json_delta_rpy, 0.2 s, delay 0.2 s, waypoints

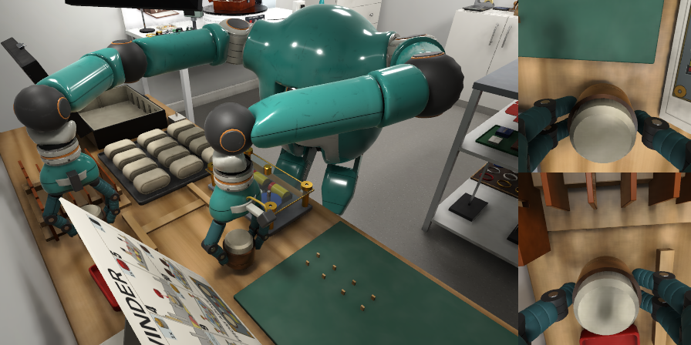R 672 -237 848, -1 1 -100, -92 40 1, 49, tips 0 -32 145, 12 33 146, -12 34 147. L 602 53 845, 0 0 -100, 92 -39 0, 49, tips 0 33 144, 12 -33 146, -12 -33 146. Base. Camera 953 273 1291, -73 -37 -57, -45 89 -1

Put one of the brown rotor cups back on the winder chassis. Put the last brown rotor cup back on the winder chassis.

{"right": {"position": {"x": -35.8, "y": 26.8, "z": 70.0}, "rotation": {"roll": 0.0, "pitch": 0.0, "yaw": -0.3}, "grip": 0.27, "thumb": {"thumb_x": 0.0, "thumb_y": 40.1, "thumb_z": -17.6}, "index": {"index_x": 0.0, "index_y": -32.0, "index_z": -10.9}, "middle": {"middle_x": 0.0, "middle_y": -33.1, "middle_z": -10.9}}, "left": {"position": {"x": -40.2, "y": -9.0, "z": 70.0}, "rotation": {"roll": 0.0, "pitch": -0.1, "yaw": -0.3}, "grip": 0.28, "thumb": {"thumb_x": 0.0, "thumb_y": -39.2, "thumb_z": -16.7}, "index": {"index_x": 0.0, "index_y": 32.0, "index_z": -10.0}, "middle": {"middle_x": 0.0, "middle_y": 32.0, "middle_z": -10.0}}, "base": {"forward": -0.6, "left": 0.3, "turn_left": 0.0}}
